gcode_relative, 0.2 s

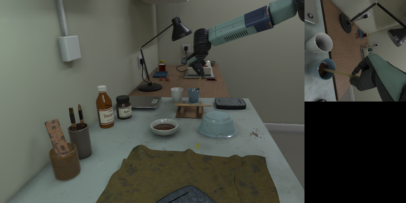R 746 -117 139, 0 -51 -86, 99 -14 8, 0, tips 15 35 124, 16 55 126, 7 44 65, -10 42 58, -22 41 53. Camera -38 663 384, 80 -49 -33, -54 -84 -6

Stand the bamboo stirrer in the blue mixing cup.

G91 G1 X0.0 Y0.0 Z0.0 A0.0 B0.0 C0.0 S5.6
M100 (thumb) 0.0 -4.5 0.1
M100 (index) -0.6 6.3 0.3
M100 (middle) 0.0 0.0 1.1
M100 (ring) 0.1 -0.1 1.1
M100 (little) -0.2 0.0 1.1
